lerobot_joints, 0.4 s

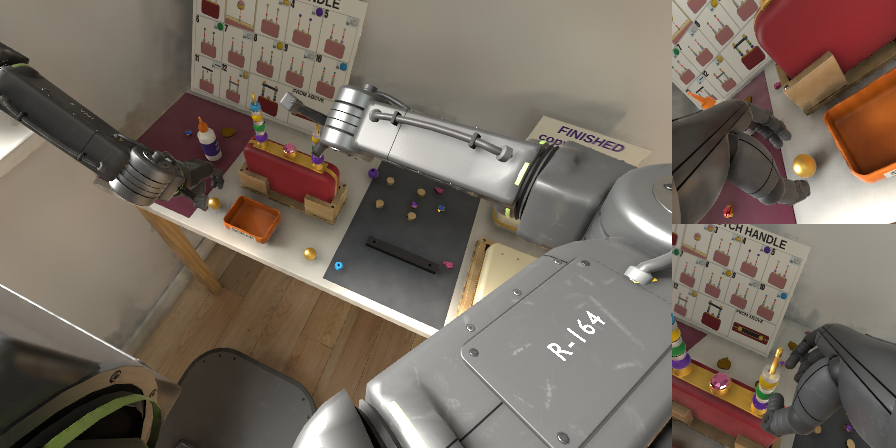R joints 89 40 -109 112 40 -46 104, 530 -44 205, 0 42 -91, 100 0 0, 19, tips 14 18 90, 14 61 92, 5 37 62, -8 34 55, -18 33 50. L joints 77 42 -127 118 16 -69 118, 425 166 41, -1 0 -100, -99 -17 1, 45, tips 13 -11 104, 20 -68 105, 6 -68 105, -8 -34 55, -18 -33 50. Torso joints 787. Base. Camera 149 -220 644, 47 17 -87, 41 -91 4
{"right_j1.pos": 89.1, "right_j2.pos": 39.8, "right_j3.pos": -108.7, "right_j4.pos": 111.8, "right_j5.pos": 40.5, "right_j6.pos": -46.4, "right_j7.pos": 104.2, "right_grip.pos": 23, "right_thumb_x.pos": 13.8, "right_thumb_y.pos": 17.6, "right_thumb_z.pos": 90.5, "right_index_x.pos": 13.7, "right_index_y.pos": 60.9, "right_index_z.pos": 91.6, "right_middle_x.pos": 5.2, "right_middle_y.pos": 36.7, "right_middle_z.pos": 62.1, "right_ring_x.pos": -8.4, "right_ring_y.pos": 33.6, "right_ring_z.pos": 55.4, "right_little_x.pos": -17.7, "right_little_y.pos": 33.2, "right_little_z.pos": 49.7, "left_j1.pos": 76.7, "left_j2.pos": 41.6, "left_j3.pos": -127.1, "left_j4.pos": 117.7, "left_j5.pos": 15.8, "left_j6.pos": -69.4, "left_j7.pos": 118.4, "left_grip.pos": 56, "left_thumb_x.pos": 12.7, "left_thumb_y.pos": -10.5, "left_thumb_z.pos": 104.3, "left_index_x.pos": 19.9, "left_index_y.pos": -68.4, "left_index_z.pos": 104.9, "left_middle_x.pos": 5.6, "left_middle_y.pos": -68.2, "left_middle_z.pos": 105.3, "left_ring_x.pos": -8.4, "left_ring_y.pos": -33.7, "left_ring_z.pos": 55.3, "left_little_x.pos": -17.9, "left_little_y.pos": -32.9, "left_little_z.pos": 49.9, "t1.pos": 786.5, "forward.pos": 0.0, "left.pos": 0.0, "turn_left.pos": 0.0}

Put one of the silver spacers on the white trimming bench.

{"right_j1.pos": 88.5, "right_j2.pos": 37.7, "right_j3.pos": -108.2, "right_j4.pos": 111.1, "right_j5.pos": 39.6, "right_j6.pos": -47.6, "right_j7.pos": 105.7, "right_grip.pos": 24, "right_thumb_x.pos": 13.6, "right_thumb_y.pos": 17.2, "right_thumb_z.pos": 91.0, "right_index_x.pos": 13.6, "right_index_y.pos": 61.0, "right_index_z.pos": 91.7, "right_middle_x.pos": 5.2, "right_middle_y.pos": 36.7, "right_middle_z.pos": 62.2, "right_ring_x.pos": -8.5, "right_ring_y.pos": 33.5, "right_ring_z.pos": 55.2, "right_little_x.pos": -17.6, "right_little_y.pos": 33.4, "right_little_z.pos": 49.0, "left_j1.pos": 76.7, "left_j2.pos": 41.7, "left_j3.pos": -127.1, "left_j4.pos": 117.9, "left_j5.pos": 15.9, "left_j6.pos": -69.5, "left_j7.pos": 118.4, "left_grip.pos": 56, "left_thumb_x.pos": 12.7, "left_thumb_y.pos": -10.1, "left_thumb_z.pos": 104.4, "left_index_x.pos": 19.7, "left_index_y.pos": -68.9, "left_index_z.pos": 104.9, "left_middle_x.pos": 5.2, "left_middle_y.pos": -68.7, "left_middle_z.pos": 104.6, "left_ring_x.pos": -8.4, "left_ring_y.pos": -33.6, "left_ring_z.pos": 55.3, "left_little_x.pos": -17.8, "left_little_y.pos": -33.0, "left_little_z.pos": 49.7, "t1.pos": 785.8, "forward.pos": 0.1, "left.pos": 0.0, "turn_left.pos": 0.0}
